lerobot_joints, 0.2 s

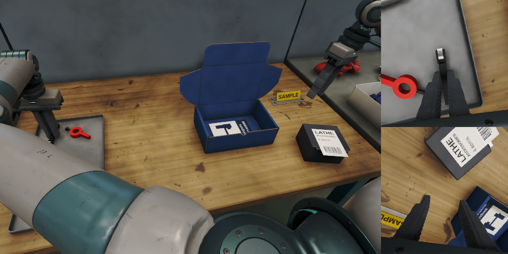R joints 78 48 -61 105 94 -101 30, 588 -247 171, 0 20 -98, -44 88 18, 52. L joints 83 55 -92 51 92 -81 -8, 678 624 18, 0 0 -100, 8 100 0, 11. Torso joints 624. Base. Camera 33 315 612, 70 -18 -69, -20 -98 5
{"right_j1.pos": 77.8, "right_j2.pos": 48.0, "right_j3.pos": -61.4, "right_j4.pos": 105.4, "right_j5.pos": 93.6, "right_j6.pos": -101.1, "right_j7.pos": 30.5, "right_grip.pos": 41, "left_j1.pos": 83.4, "left_j2.pos": 54.7, "left_j3.pos": -92.1, "left_j4.pos": 51.4, "left_j5.pos": 91.5, "left_j6.pos": -81.4, "left_j7.pos": -7.7, "left_grip.pos": 9, "t1.pos": 624.0, "forward.pos": 0.0, "left.pos": 0.0, "turn_left.pos": 0.0}

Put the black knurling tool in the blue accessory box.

{"right_j1.pos": 77.8, "right_j2.pos": 48.0, "right_j3.pos": -61.4, "right_j4.pos": 105.5, "right_j5.pos": 93.6, "right_j6.pos": -101.1, "right_j7.pos": 30.5, "right_grip.pos": 41, "left_j1.pos": 87.9, "left_j2.pos": 55.6, "left_j3.pos": -93.5, "left_j4.pos": 53.5, "left_j5.pos": 92.0, "left_j6.pos": -84.7, "left_j7.pos": -6.6, "left_grip.pos": 0, "t1.pos": 624.3, "forward.pos": 0.0, "left.pos": 0.1, "turn_left.pos": 0.0}
